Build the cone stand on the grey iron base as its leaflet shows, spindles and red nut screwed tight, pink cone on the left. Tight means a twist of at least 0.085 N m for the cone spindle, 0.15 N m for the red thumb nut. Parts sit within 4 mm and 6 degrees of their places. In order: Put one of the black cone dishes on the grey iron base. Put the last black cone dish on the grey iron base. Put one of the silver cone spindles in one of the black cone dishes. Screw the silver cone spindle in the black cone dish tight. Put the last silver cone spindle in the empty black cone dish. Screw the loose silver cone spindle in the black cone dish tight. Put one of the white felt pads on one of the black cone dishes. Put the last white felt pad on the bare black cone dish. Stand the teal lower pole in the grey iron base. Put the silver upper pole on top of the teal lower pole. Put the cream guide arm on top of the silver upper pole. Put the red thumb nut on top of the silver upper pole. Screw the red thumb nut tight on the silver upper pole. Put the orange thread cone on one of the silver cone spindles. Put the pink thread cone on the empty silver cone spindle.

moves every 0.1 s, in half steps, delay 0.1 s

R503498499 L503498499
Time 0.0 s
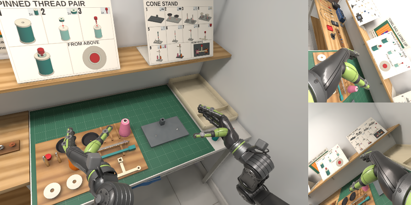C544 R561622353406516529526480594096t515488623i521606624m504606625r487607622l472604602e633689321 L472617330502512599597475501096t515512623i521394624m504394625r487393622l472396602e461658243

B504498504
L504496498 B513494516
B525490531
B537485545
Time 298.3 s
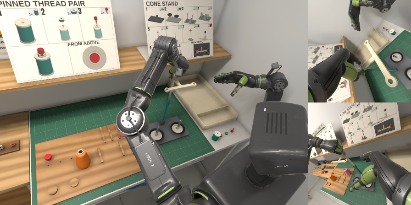C544 R603626413417542463459500591096t515488623i521606624m504606625r487607622l472604602e673679395 L545627422490595529409503459008t515470624i515439625m507455562r490457556l478459551e503618341

Lt501491498i502509498
Lt500501500i500499500
Lt500502500i500498500
L499498497t500504500i499496500
Lt500511500i499487500m500501503r500501502l500501502
Lt501516500i500483499m500501504r500503504l500501503
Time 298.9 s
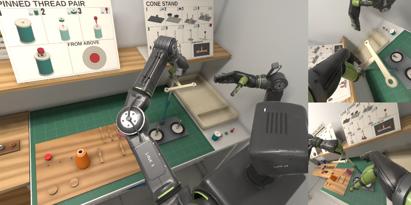C544 R603626413417542463459500591096t515488623i521606624m504606625r487607622l472604602e673679395 L545627422490595529409503459013t515474624i515435626m507455562r490457556l478459551e503618341

Lt500510500i500487499m500501508r500502506l501502506
Li500494500m500501507r500501504l501500504
Lm500500506l500500502
Lm500500504r500500502l500500502
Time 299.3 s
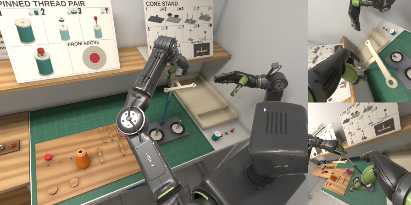C544 R603626413417542463459500591096t515488623i521606624m504606625r487607622l472604602e673679395 L545627422490595529409503459032t515486624i515420625m507457571r490459562l479460556e503618341

Li500501500
Lr500500502
L499490494r500500502l500500502
L499480494r500500502
L500468493l501500501
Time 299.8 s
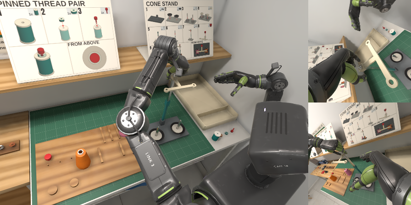C544 R603626414417542463459500591096t515488623i521606624m504606625r487607622l472604602e673679395 L545626422490595529409503459032t515486624i515421625m507457574r490459564l478460558e503617341

L499460490503500499500
L486458481507502497500
L464464467508506495500
L442484453512508493500
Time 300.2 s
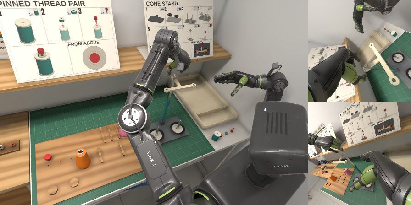C544 R604626414417542463459500591096t515488623i521606624m504606625r487607622l472604602e673679394 L544618421491594532409504459032t515486624i515421625m507457574r490459566l479460559e504614340

L428514446517510492500
L421536445518506490500e410570433
L423546446519498489500
L427550448519490489500
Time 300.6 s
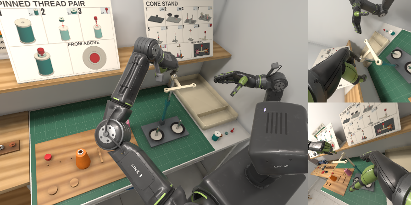C544 R603626413417542463459500591096t515488623i521606624m504606625r487607622l472604602e673679395 L529620410498590543407514466032t515486624i515421625m507457574r490459566l479460559e487624329

L427552451518482488500
L428554453518476488500
L428554453516472489500
L427554455515472491500
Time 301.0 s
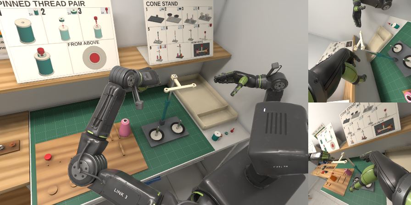C544 R603626413417542463459500591096t515488623i521606624m504606625r487607622l472604602e673679394 L513632400499583556414528457032t515486624i515421625m507457574r490459566l479460559e472641309

L428554456514472493500
L427554458513468494500e486536396
L429554459510466495500e492524397
L431554460505466496500
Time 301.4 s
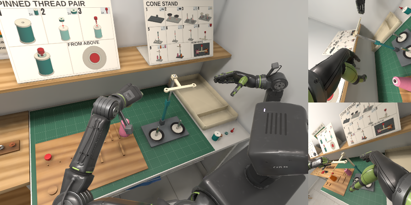C544 R603626413417542463459500591096t515488623i521606624m504606625r487607622l472604602e673679394 L496644391489576564428538442032t515486624i515421625m507457574r490459566l479460559e467653286

L430550462502466497500
L432548466500466496500
L435546468496464495500
L439542470494464494500
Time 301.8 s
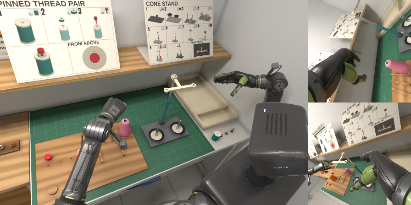C544 R603626413417542463459500591096t515488623i521606624m504606625r487607622l472604602e673679395 L480656383475575561447542427032t515486624i515421625m507457574r490459566l479460559e468655268

L439538473493466493500
L441534474491466492500
L442534475491466492500
L444532476489466491500
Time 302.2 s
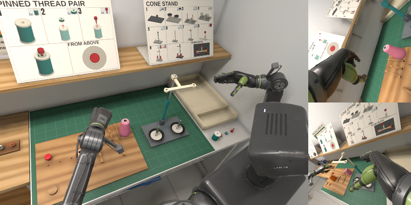C544 R603626413417542463459500591096t515488623i521606624m504606625r487607622l472604602e673679395 L466665377465580549471540413032t515486624i515421625m507457574r490459566l479460559e469655260

L445530479488466490500
L446530480489468488500
L446528480489468488500
L448526481490470486500
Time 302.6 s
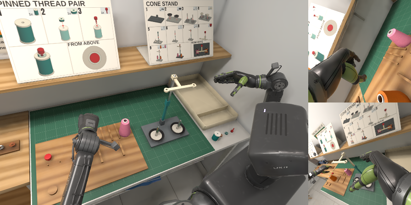C544 R603626413417542463459500591096t515488623i521606624m504606625r487607622l472604602e673679395 L453673371462587532497534406032t515486624i515421625m507457574r490459566l479460559e469656260

L450526482491470485500
L448526481489468484500
L448524481491470485500
L448524481492470483500
